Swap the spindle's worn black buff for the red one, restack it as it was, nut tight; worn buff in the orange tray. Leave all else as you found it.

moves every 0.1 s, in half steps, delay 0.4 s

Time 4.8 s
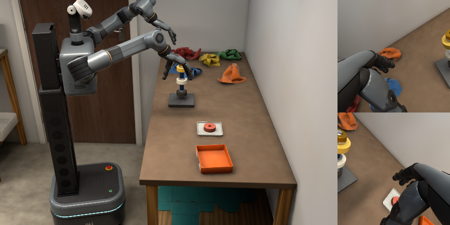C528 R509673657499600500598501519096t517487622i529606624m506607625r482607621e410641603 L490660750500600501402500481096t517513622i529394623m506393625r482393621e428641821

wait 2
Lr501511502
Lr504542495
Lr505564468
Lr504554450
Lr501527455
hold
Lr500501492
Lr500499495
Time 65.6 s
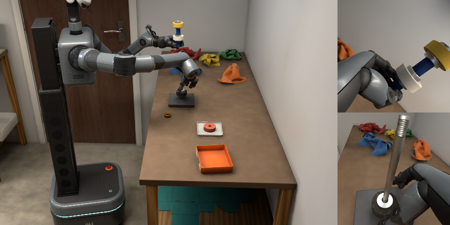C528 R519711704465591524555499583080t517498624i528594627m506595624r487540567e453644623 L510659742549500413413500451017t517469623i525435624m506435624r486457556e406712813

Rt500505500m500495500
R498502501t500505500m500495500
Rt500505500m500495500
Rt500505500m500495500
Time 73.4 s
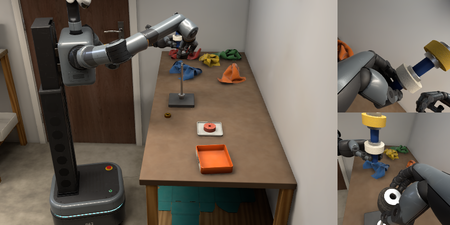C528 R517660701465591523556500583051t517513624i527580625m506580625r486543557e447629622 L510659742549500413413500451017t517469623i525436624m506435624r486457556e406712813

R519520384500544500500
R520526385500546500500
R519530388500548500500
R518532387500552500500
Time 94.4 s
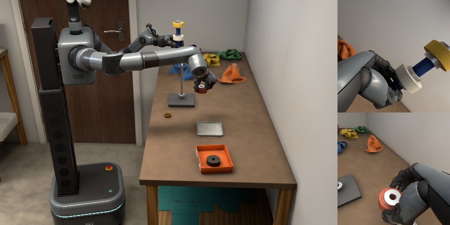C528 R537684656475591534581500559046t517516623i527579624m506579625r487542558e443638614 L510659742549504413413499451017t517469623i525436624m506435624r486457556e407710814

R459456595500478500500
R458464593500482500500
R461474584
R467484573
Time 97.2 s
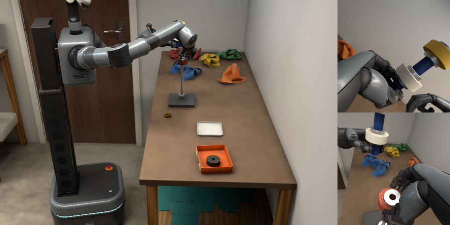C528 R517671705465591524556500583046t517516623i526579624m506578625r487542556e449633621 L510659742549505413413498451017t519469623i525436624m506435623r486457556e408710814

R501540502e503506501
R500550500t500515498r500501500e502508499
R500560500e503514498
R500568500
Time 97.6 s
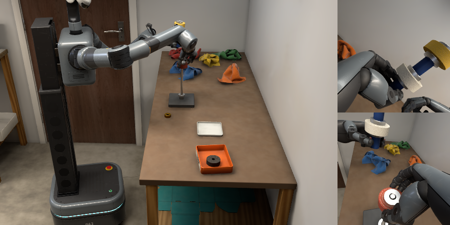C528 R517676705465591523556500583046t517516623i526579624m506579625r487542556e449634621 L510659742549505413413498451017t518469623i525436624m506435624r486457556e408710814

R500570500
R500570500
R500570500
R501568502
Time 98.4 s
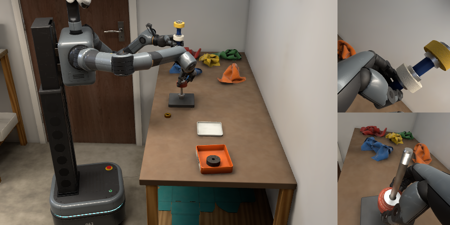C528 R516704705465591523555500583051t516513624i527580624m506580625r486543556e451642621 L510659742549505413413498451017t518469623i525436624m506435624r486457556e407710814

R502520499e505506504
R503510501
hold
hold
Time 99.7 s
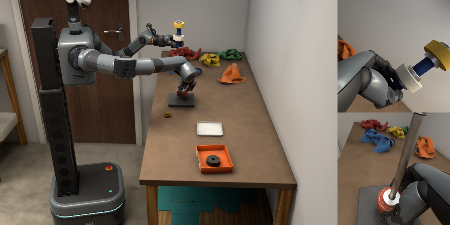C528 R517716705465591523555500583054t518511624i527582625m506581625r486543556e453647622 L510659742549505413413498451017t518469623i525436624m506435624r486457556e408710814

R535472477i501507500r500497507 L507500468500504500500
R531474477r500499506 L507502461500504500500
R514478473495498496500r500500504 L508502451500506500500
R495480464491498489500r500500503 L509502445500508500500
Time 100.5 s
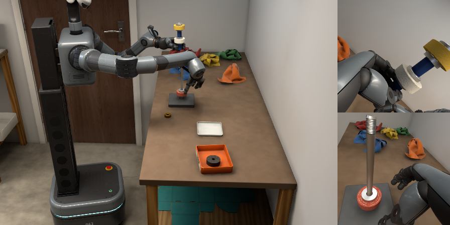C528 R527707696467592521555501584075t517501624i528592625m506592625r487540565e455646624 L512660731545505411411498455017t516469623i525436624m506435625r486457556e412710809

R419516427487494478500 L510506450500512500500
R422522432488494479500 L509506457500512500500
R431530443491494485500 L508506467500512500500t505477492m500507497
R444534457495496491500 L506508478500510500500
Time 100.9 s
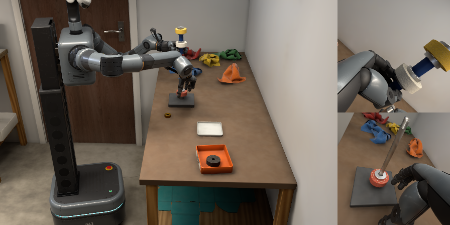C528 R516706681485598509551500586075t517500624i528592625m506592625r487540566e441640612 L514661718538505408408498462017t516469623i525436624m506435625r486457556e418709803

R467534476496498498500 L503514489
R487528489497500499500 L501514497
R498518497
L500502500
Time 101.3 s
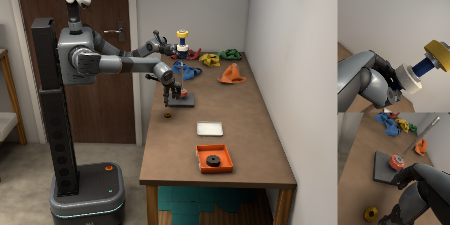C528 R500711667499600501547499588075t517500624i528592625m506592625r487540566e420635603 L516662709529505404404498471017t517469623i525436624m506435625r486457556e423705801

hold
hold
hold
hold
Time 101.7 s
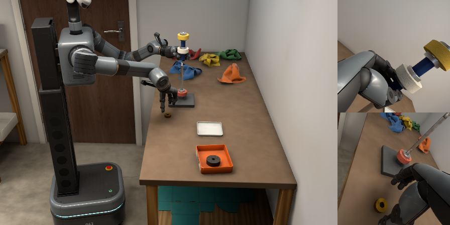C528 R497716665500600500547500588075t517500624i528592625m506592625r487540566e416634602 L516665708528505404404498472017t517469623i525436624m506435624r486457556e423705801

L498508501
L497516499501500497500
L497518499
L498516501
L500514500
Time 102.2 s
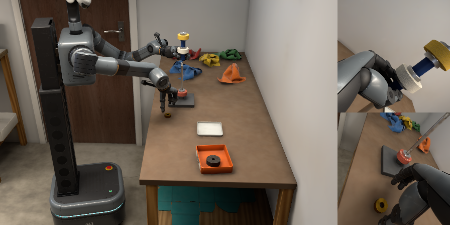C528 R497716665500600500547500588075t517500624i528592625m506592625r487540566e416634602 L516665708528505404404498472017t517469623i525436624m506435624r486457556e423705801

L500514500
L500508500
hold
hold
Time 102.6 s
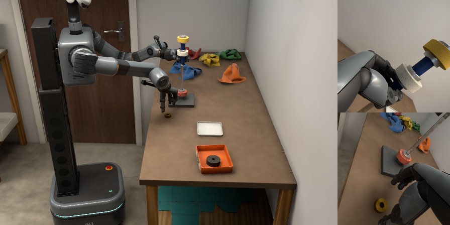C528 R497716665500600500547500588075t517500624i528592625m506592625r487540566e416634602 L516669708528505404404499472017t517469623i525436624m506435624r486457556e422707801

L500514500
L500530500
L500540500
L500546500e485512502
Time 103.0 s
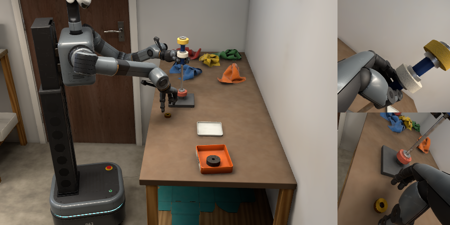C528 R497716665500600500547500588075t517500624i528592625m506592625r487540566e416634602 L516670708528505404404499472017t517469623i525436624m506435624r486457556e421707802

L500550500e485512502
L501550502e487508505
L500548500e488506507
L500548500e490504506
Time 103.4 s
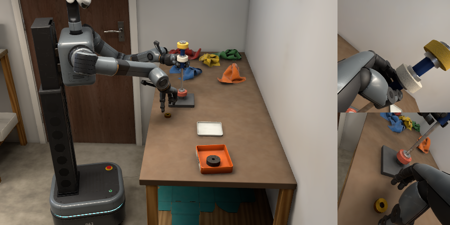C528 R497716665500600500547500588075t517500624i528592625m506592625r487540566e416634602 L516677708528505404404499472017t517469623i525436624m506435624r486457556e419708802

L500546500e491502505
L500540500e494502506
L500538500e497500507
L500536500e497500507
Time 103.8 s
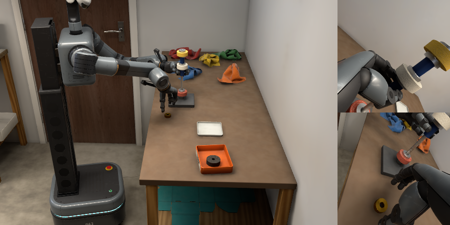C528 R497716665500600500547500588075t517500624i528592625m506592625r487540566e416634602 L516688708528505404404499472017t517469623i525436624m506435624r486457556e416711803

L500534500e498498504
L498534501e499498505
L500530500e500498504
L500526500e502498503
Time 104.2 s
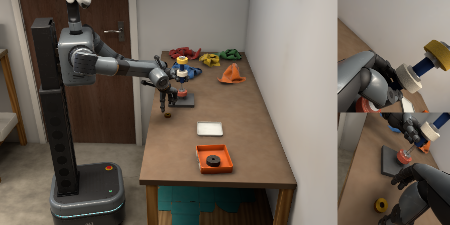C528 R497716665500600500547500588075t517500624i528592625m506592625r487540566e416634602 L516697708528505404404499472017t517469623i525436624m506435624r486457556e415711804

L498520501e501496502
L498518501e501498502
L500510500e501500502
Le502500499
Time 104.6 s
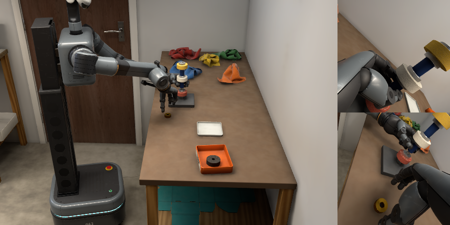C528 R497716665500600500547500588075t517500624i528592625m506592625r487540566e416634602 L516705708528505404404499472017t517469623i525436624m506435624r486457556e415711805

hold
hold
R500514500t500502500i500498500m500498500 Lt503482495i499512496m500505498
R500528500t500504500i500496500m500495500 L500500500500498500500t501494499i500504499m500502500
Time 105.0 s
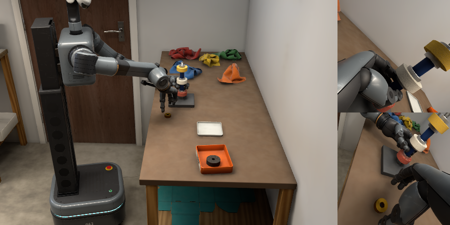C528 R497716665500600500547500588075t517500624i528592625m506592625r487540566e416634602 L516707708528505404404500472017t517469623i525436624m506435624r486457556e415710806

R500534500t500504500 Lt500501500i500499500m500499500
R500532500t500504500i500496500m500495500 L499500503500502500500t500501500m500498500
R500526500t500504500i500496500m500495500 L495502515t500501500i500498500m500497500
R500518500t500504500i500496500m500495500 L492502530t500501500i500498500m500497500
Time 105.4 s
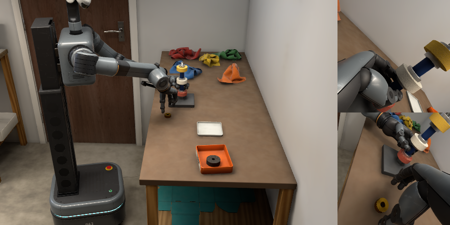C528 R497719665500600499547500588072t517502624i528590625m506591625r487540566e417635602 L516708708528505404404500471018t517470624i525436624m506435624r486457556e414711805

R498514501t500504500i500496500m500495500 L486502543t500506499i501494500m500494500r500501502
R498514501502500499500t500504500i500496500m500495500 L484498551t500512500i501489501m500489500r500501505
R500514500t500504500i500495500m500494500 L485498553t500516500i501484500m500485500r500501505
R500514500t500504500i500495500m500494500 L485496553t500518500i502482500m500483500r500501505
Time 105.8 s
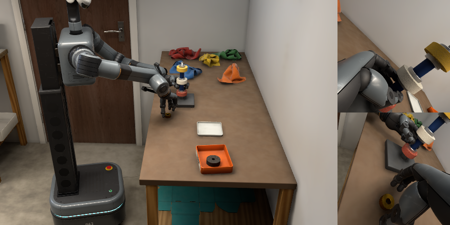C528 R497725664500600500547500588062t517507624i527586625m506584625r487540566e419636602 L515708711528505404404500472022t517472624i525434624m506432624r486457556e414709809

Rt500504500i500495500m500494500 L484488559499500498500r500501505
R500502500t500504500i500495500m500494500 L483478566496502498500m500494500r500501505
Rt500504500i500495500m500494500 L483472573495502499500i500498500
Rt500505500i499495500m500494500 L484470575495502499500
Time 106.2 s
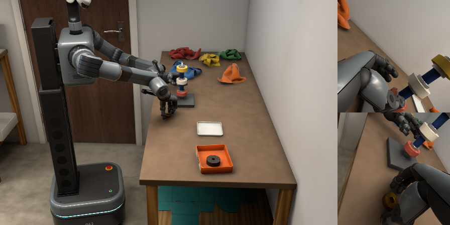C528 R497728665500600500547500588053t517510624i527581625m506579625r487540566e420637602 L512708721528505404404499472047t517485624i526421625m506420625r487458561e412705817

Rt500505500i499495500m500494500 L485476558495502499500t500501500
Rt500505500i499494500m500494500 L490482538
Rt500505500i499494500m500494500 L497492518
Rt500506500i499494500m500494500 L500496504
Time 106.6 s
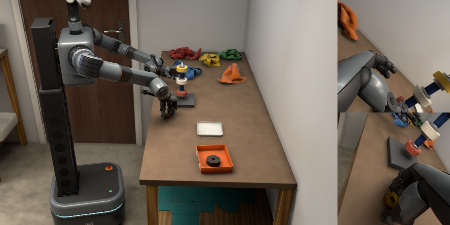C528 R497728665500600500547500588044t517513624i526575625m506571625r487540566e420637602 L508703736528502404404500472067t517495623i527411625m506411624r487459566e408693830

Rt500506500i499494500m500494500
Rt500506500i499494500m500493499
Rt500502500i499494500m500498499
Rt500506499i500498499m500497498
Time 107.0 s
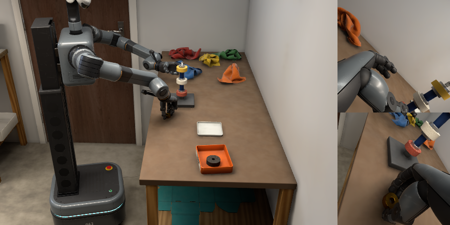C528 R497728665500600500547500588033t517517624i525568625m506565625r487540566e420637602 L507699743527500404404500473067t516496623i527411625m506411624r487459566e406683837

Rt501513497i500495498m500494497r500500498
Rt501520495i499493497m500491496r500500497 L500500500
R500498500t502522495i499491497m500490496
R500484500500500500500r500500497
R501462502500498500500i499490497m500489496r500500497
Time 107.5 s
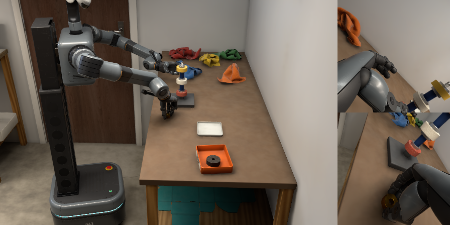C528 R497728665500600500547500588027t517519624i525563625m506561625r487540566e420637602 L507699743527500404404500473067t516496623i527411625m506411624r487459566e406683837

R503436510500488500500
R509416518500476500500r500500497
R514402527498464501500
R519394535498452501500
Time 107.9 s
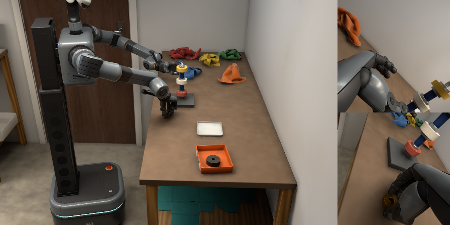C528 R497727664500600500547500588025t517521623i525563625m506561625r487540563e420637602 L507699743527500404404500473067t516496623i527411625m506411624r487459566e406683837

R523390542500444500500r500501498e557494524
R523390547500438500500e570492535
R525394553500434500500
R526398559499430503500r500501499
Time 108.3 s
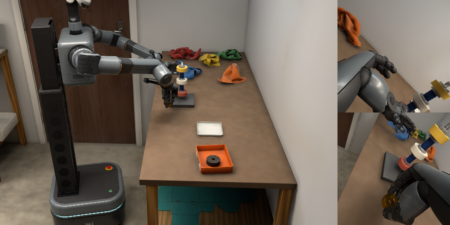C528 R499710668500600500532500595025t517521624i525563625m506561625r487540560e420635603 L507699743527501404404500473067t516496623i527411625m506411624r487459566e406683837

R528404567498424501500
R531412572500418500500
R532428577498418501500r500501499e598490628
R529444576497424499500e579486637
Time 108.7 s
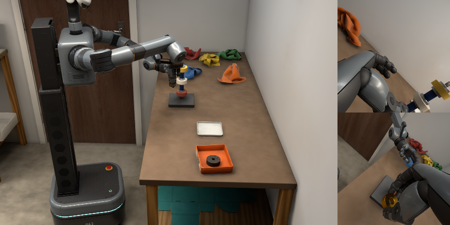C528 R504686678501600500487500599025t517521624i525563625m506560625r487541558e434634610 L507699743527501404404500473067t516496623i527411625m506411624r487459566e406683837

R524464563499438498500e556490620 Le503494501
R517484548500454500500e532484597
R512498535498468501500e511470577
R508504525499476498500e502462562
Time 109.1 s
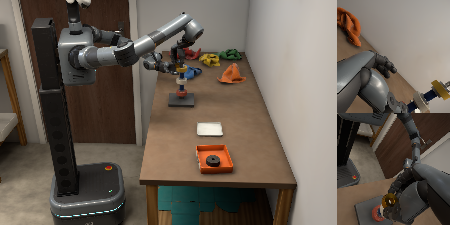C528 R511668692500600500433500574025t517521624i525563625m506561625r487542557e457633632 L507699743527501404404500473067t516496623i527411625m506411624r487459566e406683837

R505512513499486498500e499480533
R501518506e502496511
R501514502500498500500
hold
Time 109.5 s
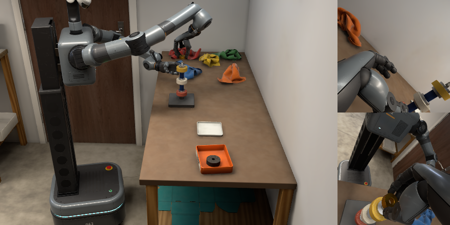C528 R516663704499600500411499545025t517521624i525563625m506561625r486543557e465629654 L507699744527501404404500473067t516496623i527411625m506411624r487459566e406682837

hold
hold
hold
hold
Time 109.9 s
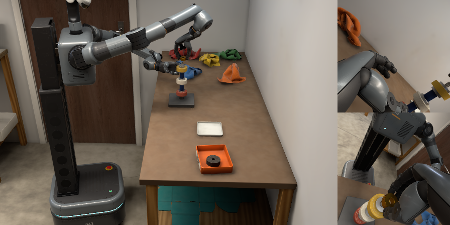C528 R516666706500600500408500538025t517521624i525563625m506561625r486543557e465626658 L507699743527500404404500473067t516496623i527411625m506411624r487459566e406682837

R496510500
R492518502
R492518502
R497516502
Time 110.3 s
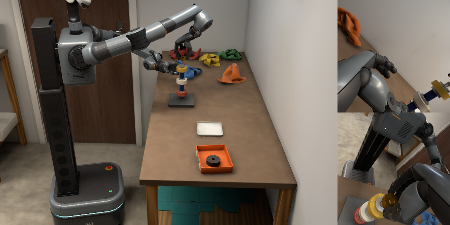C528 R516666706500600500408500538025t517521624i525563625m506561625r486543557e465626658 L507699743527500404404500473067t516496623i527411625m506411624r487459566e406682837

R500518500
R502518499
R501510497
R501502497
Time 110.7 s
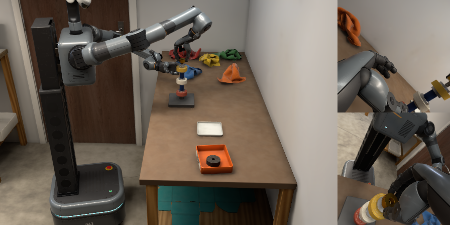C528 R515669706500600500408500538025t517521624i525563625m506561625r486543556e465627656 L507699743527501404404500473067t516496623i527411625m506411624r487459566e406682837

hold
hold
R502502499500508500500t501522495i499489497m500489495
R502502499500518500500t501523495
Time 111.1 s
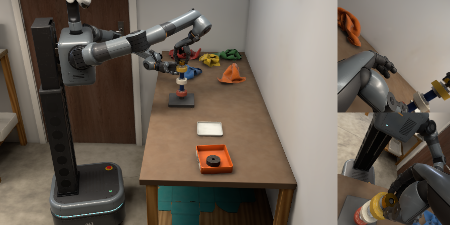C528 R515672707500600500408500538024t517521624i525563625m506561625r486543556e465629656 L507699743527500404404500473067t516496623i527411625m506411624r487459566e406682837

R502502499502534499500
R502502499502552499500t502523494e483486452
R502502499500574500500
R503504498500592500500
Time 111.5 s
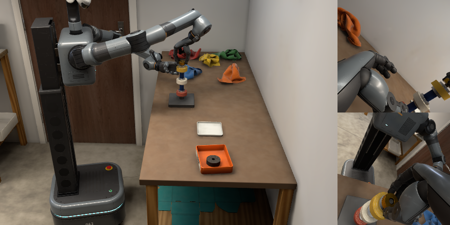C528 R515672707500600500409500540024t517521624i525563625m506561625r486543556e465629655 L507699744527500404404500473067t516496623i527411625m506411624r487459566e406682837

R503502498500598500500
R502502496501600502500
R502504496503600501500
R502504496502600499500
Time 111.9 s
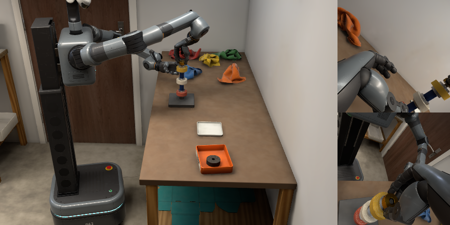C528 R515672707500600500431500572024t516521624i525563625m506561625r486543556e461626645 L507699743527500404404500473067t516496623i527411625m506411624r487459566e406682837

R501504495502596499500t504522495i499489496m500488495
R500504496501590502500e456474473
R500504496501586502500
R498504497500584500500
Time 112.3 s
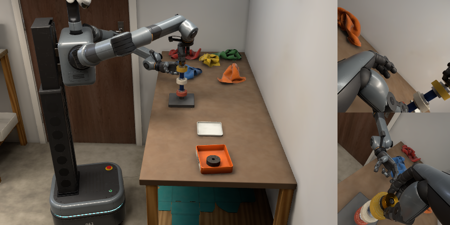C528 R516672707500600499498501600024t515521624i525563625m506561625r486543556e450623628 L507699744527500404404500473067t516496623i527411625m506411624r487459566e406682837

R498504497500584500500
R497506495501590502500e499476517
R495506496501596502500
R495506496500598500500
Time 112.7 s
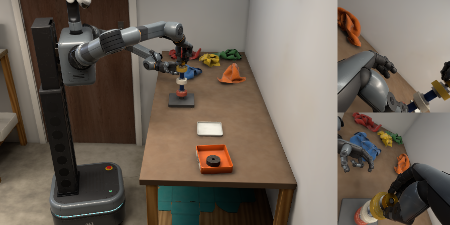C528 R517672706500600499563501578024t516522624i525563625m506561625r486543556e440617622 L507699744527500404404500473067t516496623i527411625m506411624r487459566e406682837

R495506496500600500500e526466564
R495506496498602501500
R496506498499600503500
R496506498499600503500e531476591
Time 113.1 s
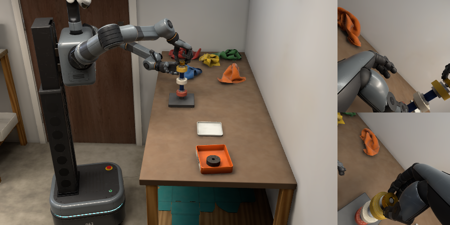C528 R517672706499600500598501521024t517522624i525564625m506561625r486543556e440612625 L507699743527500404404500473067t516496623i527411625m506411624r487459566e406682837

R495506499499600503500
R495504499498600501500e523488598
R495504499498596501500
R496504500499584503500
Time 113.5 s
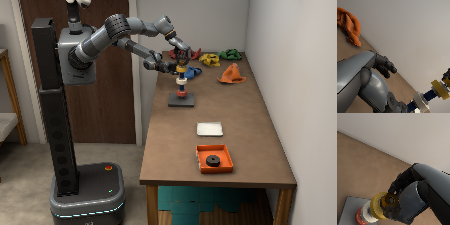C528 R517672705500600501586500449024t517522624i525564625m506561625r486543556e446606640 L507699743527500404404500473067t516496623i527411625m506411624r487459566e406682837

R496504500499562503500
R496504500498534501500
hold
hold
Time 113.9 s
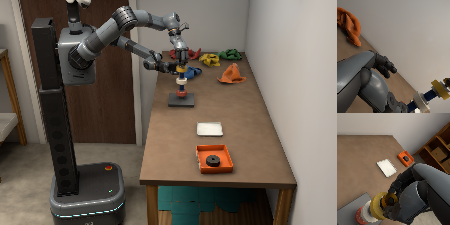C528 R516672705501600501528500404024t517522624i525563625m506561625r486543556e452604660 L507699743527500404404500473067t516496623i527411625m506411624r487459566e406682837

R498504501501494502500t501520495i499489497m500490496e496496500
R498504501501486502500t500509498i500495498m500495498
R498504501500472500500t499500500i500501500m500501500
R499506503500456500500t500499500
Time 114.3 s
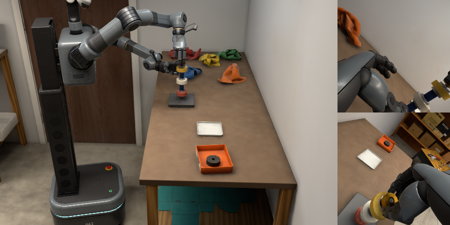C528 R516672705500600500499500400024t518521624i525563625m506561625r486543556e454606666 L507699743527500404404500473067t516496623i527411625m506411624r487459566e406682837

R498504504500432500500t499498500i500502500m500502500
R498502504500412500500t500498500i500501500m500502500e475488431
R499500503502402499500t500496500i500502500m500504500
R499500503502402499500t500494499i501509499m500514499r500498504e470504411
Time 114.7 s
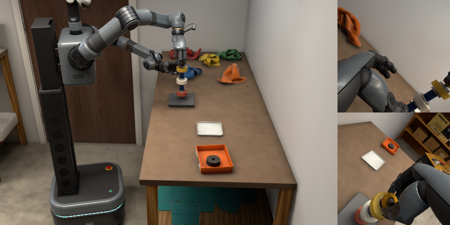C528 R516672705500600500510500401026t518521624i525564625m506561625r486543556e453605664 L507699743527500404404500473067t516496623i527411625m506411624r487459566e406682837

R498500504501402497500t499497500i501509499m500515499r500498506
R498500504501402497500t499501500m500510499r500498508
R500500500500402500500i500502500m500502500e468532419
R501500497500402500500t500503500i500499500m500498500r500500504
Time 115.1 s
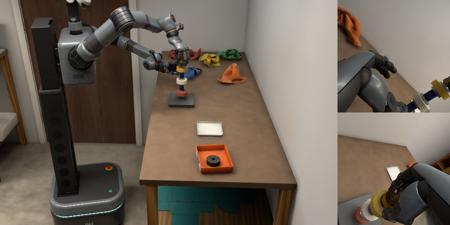C528 R516673705499600500566500425032t518518624i525569625m506565625r486543556e448603650 L507699743527501404404500473067t516496623i527411625m506411624r487459566e406682837

R499498498502404499500
R501498497502408499500r500500502
R502500496500412500500e490520476
R503500498501418502500
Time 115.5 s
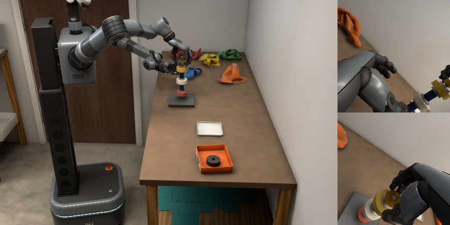C528 R515673706500600499600500491044t517517624i526577624m506578624r487540564e442608632 L507699743527501404404500473067t516496623i527411625m506411624r487459566e406682837

R503498501501418502500e523540491
R503500498500414500500e537556496
R503502493500410500500
R501500497501406502500
